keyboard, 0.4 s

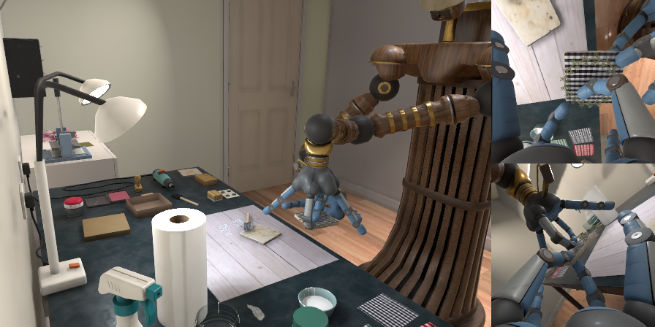R 246 474 1075, -40 -17 -90, -7 98 -16, 3, tips 0 -12 178, 115 0 177, 0 10 178, -115 0 177. L 204 468 973, 0 100 0, 40 -1 92, 29, tips 0 24 163, 144 0 159, 0 -25 163, -137 0 165. Camera 568, 1 28 96, 100 -2 0

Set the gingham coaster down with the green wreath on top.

R> x3 L> r8 index 1 0 -2 ring -5 0 -3
